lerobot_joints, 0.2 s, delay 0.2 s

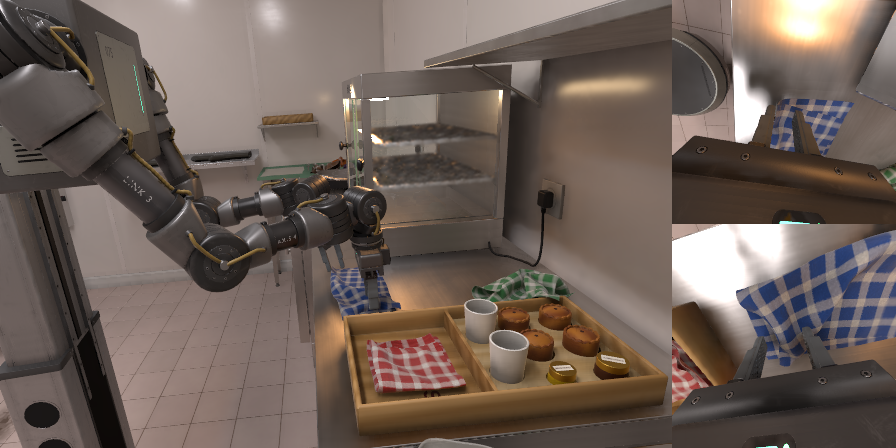R joints 27 -9 -20 72 4 -99 25, 563 -81 31, 4 0 -100, 12 99 0, 51. L joints 15 -5 -7 91 -36 -95 -56, 522 136 24, 22 -3 -98, 96 -17 22, 25. Torso joints 944. Base. Camera 363 -861 456, 16 94 -30, 98 -19 -7
{"right_j1.pos": 27.1, "right_j2.pos": -8.8, "right_j3.pos": -20.3, "right_j4.pos": 72.5, "right_j5.pos": 4.2, "right_j6.pos": -98.7, "right_j7.pos": 24.9, "right_grip.pos": 46, "left_j1.pos": 14.6, "left_j2.pos": -4.7, "left_j3.pos": -6.9, "left_j4.pos": 91.2, "left_j5.pos": -36.3, "left_j6.pos": -94.6, "left_j7.pos": -56.3, "left_grip.pos": 23, "t1.pos": 944.2, "forward.pos": 0.0, "left.pos": 0.0, "turn_left.pos": 0.0}

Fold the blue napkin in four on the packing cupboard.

{"right_j1.pos": 25.7, "right_j2.pos": -6.8, "right_j3.pos": -21.5, "right_j4.pos": 81.0, "right_j5.pos": 4.3, "right_j6.pos": -103.2, "right_j7.pos": 25.3, "right_grip.pos": 52, "left_j1.pos": 16.1, "left_j2.pos": -0.8, "left_j3.pos": -15.3, "left_j4.pos": 95.2, "left_j5.pos": -34.9, "left_j6.pos": -94.4, "left_j7.pos": -50.2, "left_grip.pos": 19, "t1.pos": 944.2, "forward.pos": -0.2, "left.pos": 0.0, "turn_left.pos": 0.0}
